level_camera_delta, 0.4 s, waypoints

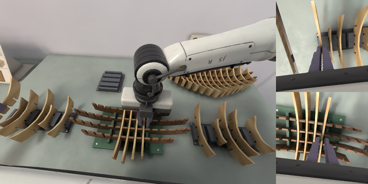R 23 398 178, 0 100 0, 100 0 -9, 17. L -534 381 230, 0 100 1, 100 0 -8, 5. Base. Camera 469, 0 78 63, 100 0 0

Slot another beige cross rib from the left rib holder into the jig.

R530450500 L550450490499500500495 B500500500
